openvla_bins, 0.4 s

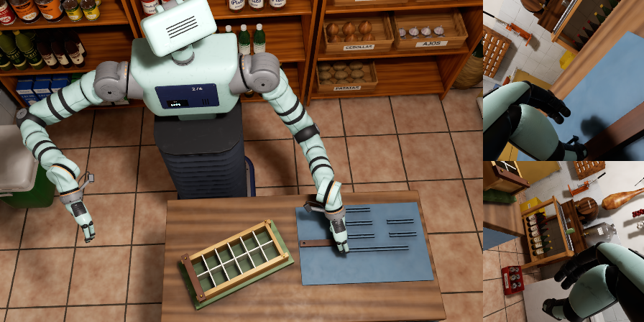R -469 220 1352, -11 77 63, 58 57 -59, 24, tips 13 21 105, 18 57 105, 3 57 105. L 321 267 1455, 24 53 81, -23 -78 58, 38, tips 12 -14 104, 18 -64 105, 4 -65 105. Base. Camera 1487, -4 -45 -89

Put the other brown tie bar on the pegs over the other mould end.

128 128 128 128 128 128 76 128 128 128 128 128 128 128 128 128 94 122 133 152 134 164 121 128 128 128 128 128 128 128 128 128 128 128 128
